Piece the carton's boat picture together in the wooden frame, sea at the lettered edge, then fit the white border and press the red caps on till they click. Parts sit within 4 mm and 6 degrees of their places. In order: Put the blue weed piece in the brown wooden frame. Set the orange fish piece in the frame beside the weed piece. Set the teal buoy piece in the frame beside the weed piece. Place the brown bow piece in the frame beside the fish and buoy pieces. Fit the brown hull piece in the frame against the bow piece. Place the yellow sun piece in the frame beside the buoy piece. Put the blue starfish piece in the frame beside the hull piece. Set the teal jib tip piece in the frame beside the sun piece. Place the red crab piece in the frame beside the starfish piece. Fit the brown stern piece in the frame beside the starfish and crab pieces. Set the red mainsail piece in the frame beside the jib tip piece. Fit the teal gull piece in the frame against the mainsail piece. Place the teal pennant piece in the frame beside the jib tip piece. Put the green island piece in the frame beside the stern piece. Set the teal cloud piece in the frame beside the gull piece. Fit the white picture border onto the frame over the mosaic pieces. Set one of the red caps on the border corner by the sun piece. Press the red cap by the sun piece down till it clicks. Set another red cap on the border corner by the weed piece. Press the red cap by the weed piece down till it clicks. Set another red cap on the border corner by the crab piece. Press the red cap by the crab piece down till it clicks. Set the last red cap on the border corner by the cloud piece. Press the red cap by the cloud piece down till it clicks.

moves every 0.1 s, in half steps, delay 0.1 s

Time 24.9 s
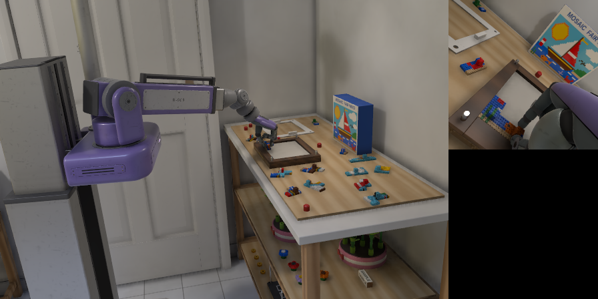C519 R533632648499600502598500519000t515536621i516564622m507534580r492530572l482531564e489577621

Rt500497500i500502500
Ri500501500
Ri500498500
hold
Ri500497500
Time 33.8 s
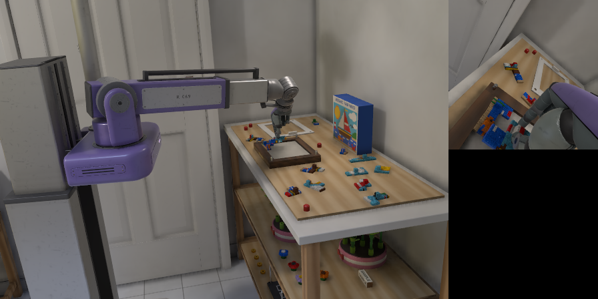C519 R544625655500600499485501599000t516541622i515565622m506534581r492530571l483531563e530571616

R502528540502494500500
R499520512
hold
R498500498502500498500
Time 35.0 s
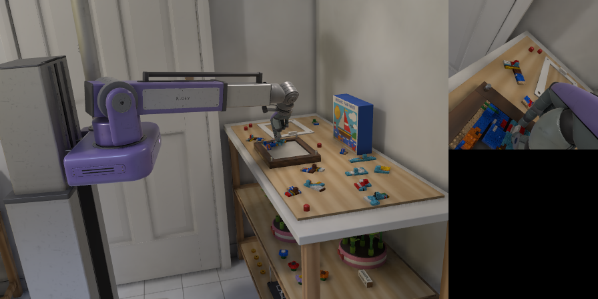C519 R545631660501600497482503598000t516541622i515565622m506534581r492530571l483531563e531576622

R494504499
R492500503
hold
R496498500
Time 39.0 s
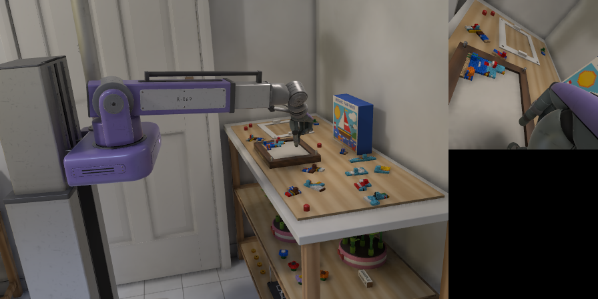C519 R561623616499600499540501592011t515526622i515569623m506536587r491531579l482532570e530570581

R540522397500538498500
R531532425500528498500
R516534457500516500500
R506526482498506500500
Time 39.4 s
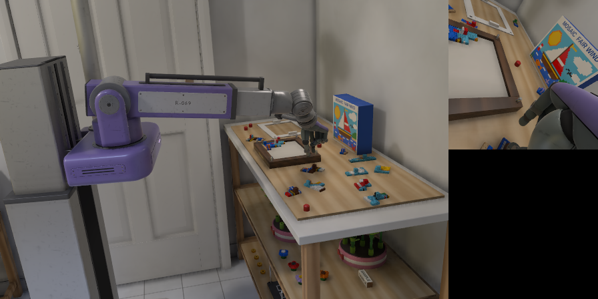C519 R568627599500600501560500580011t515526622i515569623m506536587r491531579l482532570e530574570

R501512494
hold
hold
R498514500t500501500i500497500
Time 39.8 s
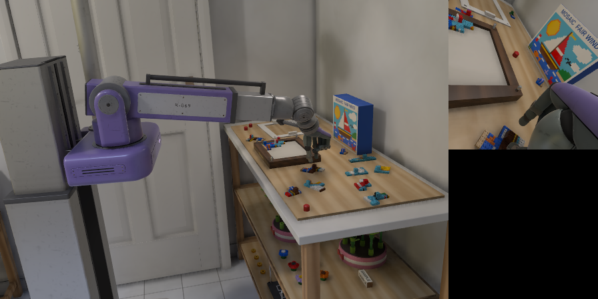C519 R569630597500600500561501579011t515526622i515569623m506536587r491531579l482532570e530575570

R500530500t500505500i501493499
R500532500
R500524500t499505500
R498512500t499504500i499501500
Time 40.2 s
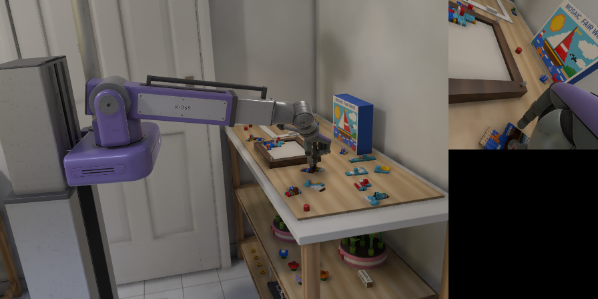C519 R569636598499600500561501579003t515531622i516562622m506536587r491531579l482532570e531580570

R498504498t500504500
Rt500504500
Rt500504500
Rt500504500i500505501
Rt500504500
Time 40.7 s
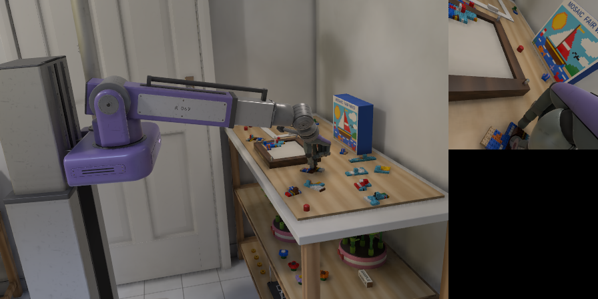C519 R569636598500600500561501579000t515536622i515564622m506536587r491531579l482532570e531581570

Rt500504500
Rt500504500
Rt500505500
Rt500501499i500497500
Rt500505498i500492499m500499497r500499497l501500499
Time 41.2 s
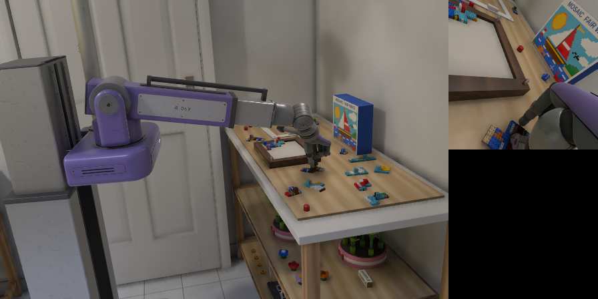C519 R569636598500600500561501579000t515540623i515569623m506537587r491531579l482532570e531581570

Rt500502499i500497500m500499500r500500499l500500501
hold
Rt500504498i501496499m500499499r500500499l501500500
Rm500498496r500499496l501500497
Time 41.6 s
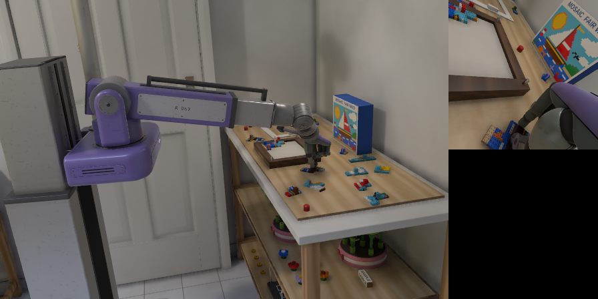C519 R569636598500600500561501579000t516540622i516565623m506536587r491531578l482532570e531581570

Rl501499497
Ri500497500m500498496r500499496l501499497
Rm500498496r500499496l501500497
Rm500498496r500499496
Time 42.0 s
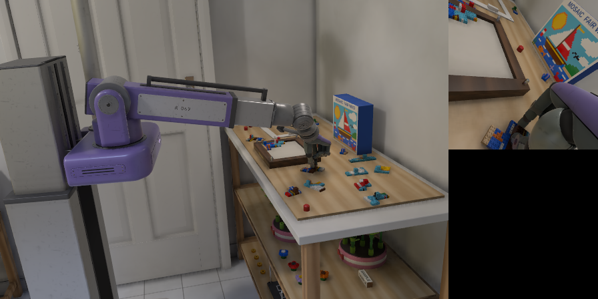C519 R569636598500600500561501579000t516540622i516564622m506535584r491530575l483531566e531581570

Rm501499496r500499496
hold
R498484500
R496468502
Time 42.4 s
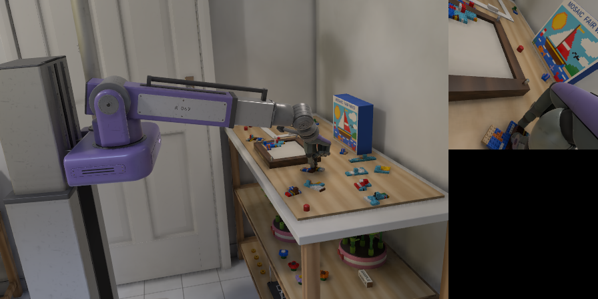C519 R569636598500600500561501579000t516540622i516564622m507534581r491529572l483531564e531581570

R486444519500492500500
R474432542500480500500
R457442572502464500500
R443464597502452500500
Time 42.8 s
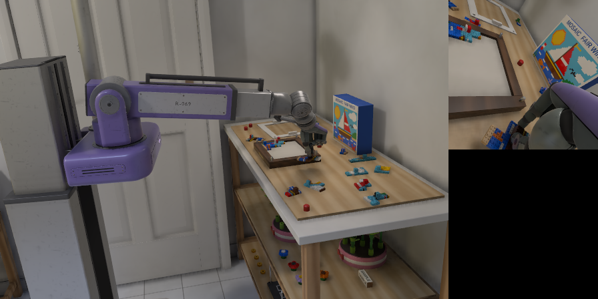C519 R564625606500600500551500586000t516540622i516564622m507534580r491529572l483531564e529571575

R435484610502446500500
R433494614500446500500
R431498616500444500500
R431502614502444500500
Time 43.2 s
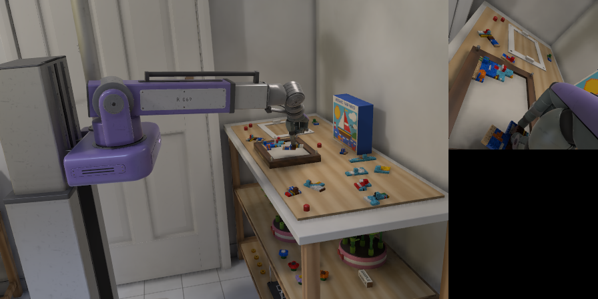C519 R552623628501600499516501599000t516540622i516564622m507534580r491529572l483531564e527569592

R436510606502448502500
R445520593502456502500
R464528561502470502500
R481528530502484500500
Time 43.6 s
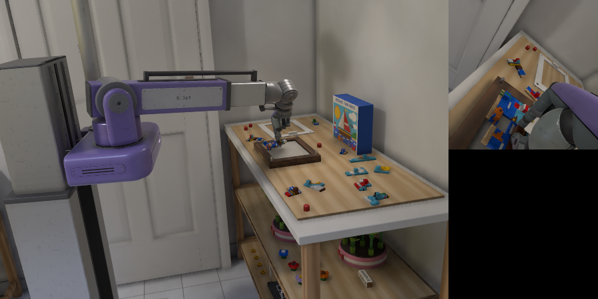C519 R542625645500600499488501599000t516540622i516564622m507534580r491529572l483531564e526571606

R491520507
hold
hold
hold
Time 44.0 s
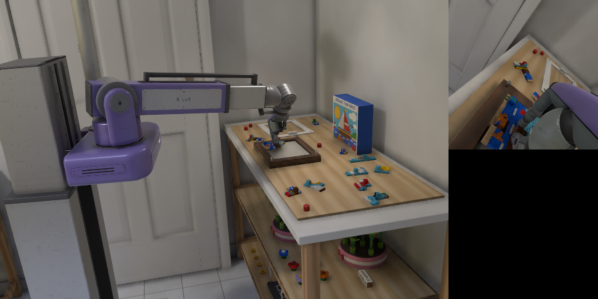C519 R541629648500600500484500599000t516540622i516564622m507534580r491529572l483531564e526575609

R500500498504500500500
R500504496504500498500
R498508496
R498510498
R498510498
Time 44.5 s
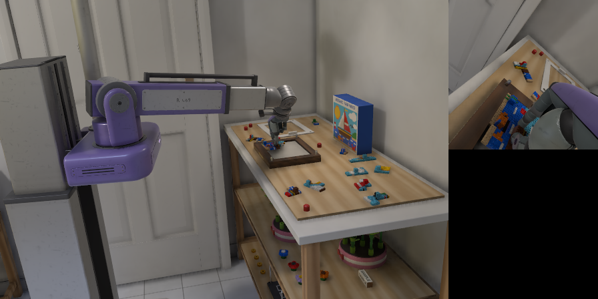C519 R541630647501600502484499599000t516540622i516564622m507534580r491529572l483531564e526576608

R498508498
R496504502
R492500503
hold
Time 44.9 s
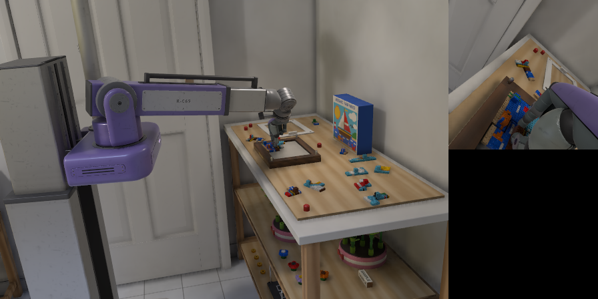C519 R540632647501600502484499599000t516540622i516564622m507534580r491529572l483531564e526578609

R496496500
hold
hold
hold
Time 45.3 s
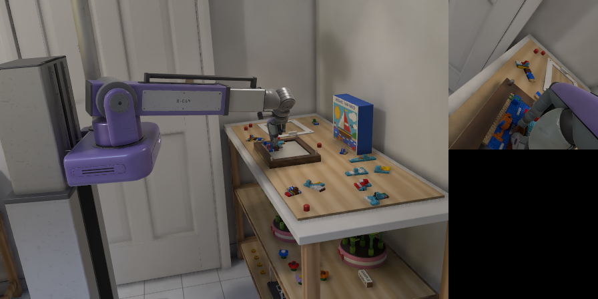C519 R540632648501600502484499599000t516540622i516564622m507534580r491529572l483531564e525577609

Rt500502500i500498500r500500499
Rt500501500i500501500m500500501r500500499
Rt500499500m500501500r499500500
Ri500501500m500500499r499500500
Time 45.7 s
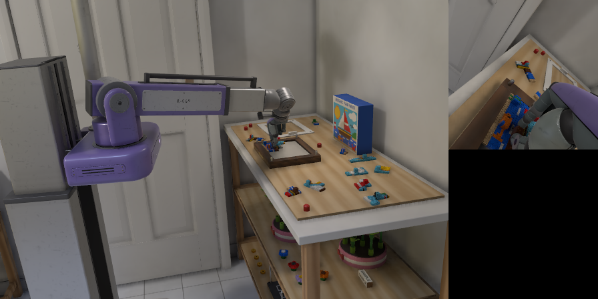C519 R540632648501600502484499599000t516539622i516565623m507535581r491529572l483531564e525577609

Rt500499499i500501500m500500499r500500499
Rt500499499i500502500r500500499
Rt500495500i500505500m500500501r501500500
Rt500489500i500506500m500500504r500501503l500500502
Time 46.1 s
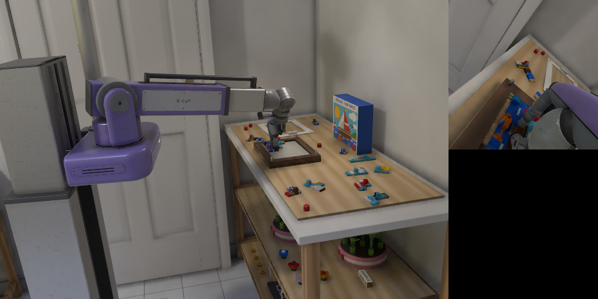C519 R540632648501600502484499599000t516538621i515566623m507535580r491530572l483531564e525577609

Rt500490501m500501505
Rt500493500i500501500m499501503r500501503l500500502
Ri500499500m499501503r500501503l500501502
Ri500498500l500501505
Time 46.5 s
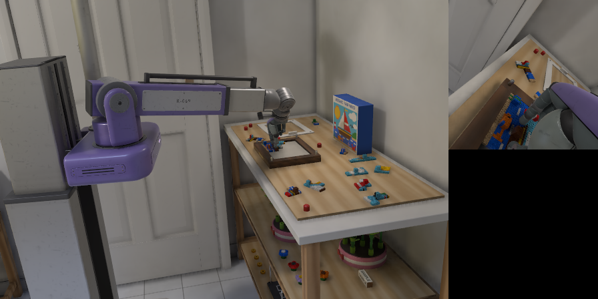C519 R540632648501600502484499599011t515527622i516571623m506536585r492531576l482532566e525577609

hold
Rl500500502
Rl500500501
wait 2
R498484498
R498472502502498500500
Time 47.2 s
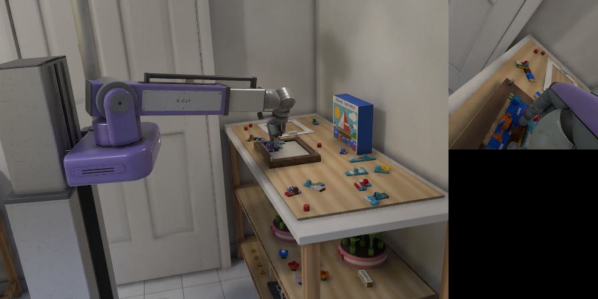C519 R540632648501600502484499599011t515527622i516569623m506536586r491531578l482532570e525577609

R490458525500488500500i499500500
R479456552500474500500
R466464585500460500500
R458480605500450502500
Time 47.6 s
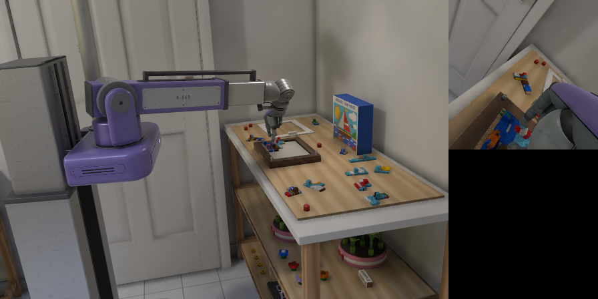C519 R536623658501600502469499595011t515527622i515569623m506536586r491531578l482532570e526571619

R455492614498446502500
R453498616500444500500
R453500618500446500500
R453504614500446502500
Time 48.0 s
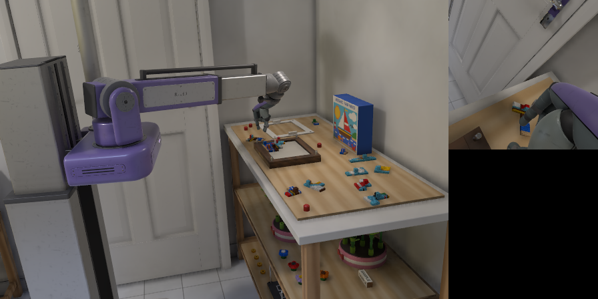C519 R527623681500600501436500577011t515527622i515569623m506536586r491531578l482532570e528570645

R458516603500452502500
R466528585500460500500
R479532552500474500500
R490528525
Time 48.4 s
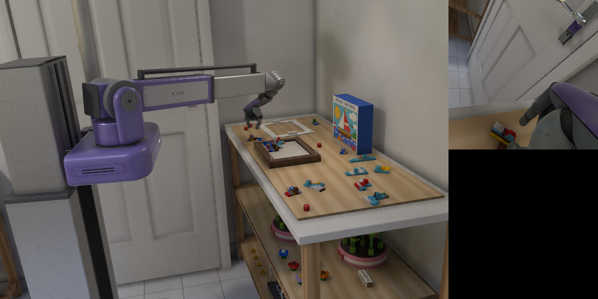C519 R521628698500600499418500557011t515527622i515569623m506536586r491531578l482532570e528574668

R495516506502496500500
hold
hold
hold
R500514498t500501500
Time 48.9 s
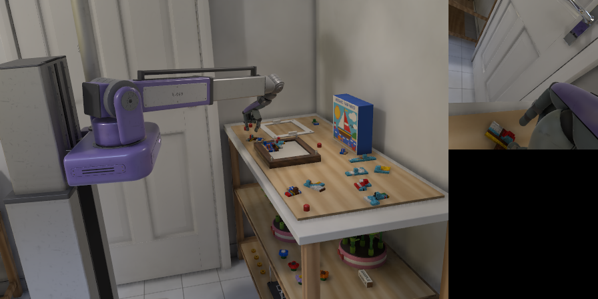C519 R521630699500600500416500555011t515527622i515569623m506536586r491531578l482532570e528576669

R498530496t500504500i501497500
R498534496
R500522498t499503501i500497500
R500510498t500503501i500497500
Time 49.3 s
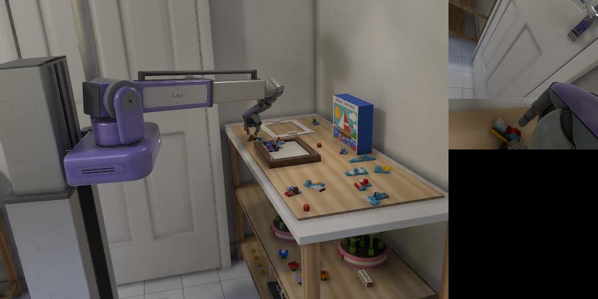C519 R520635699500600500417500555006t515530622i516567623m506536586r491531578l482532570e528581668

R498504498t500504500i500497499
R498500498t500505500i500496500
Rt500505500i500499500
Rt500504500i500501500
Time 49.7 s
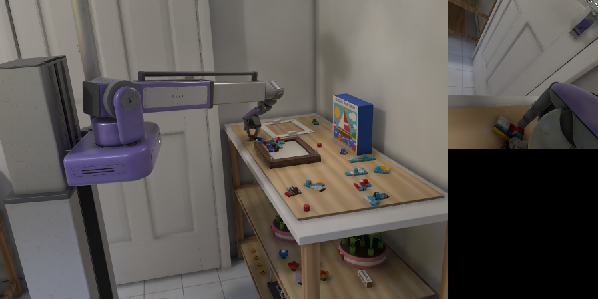C519 R521637699500600500417500555001t515534622i516563622m506536586r491531578l482532570e528582668

Rt500505500i500498500
Rt500505499i501496499
Rt500505499
Rt500503498
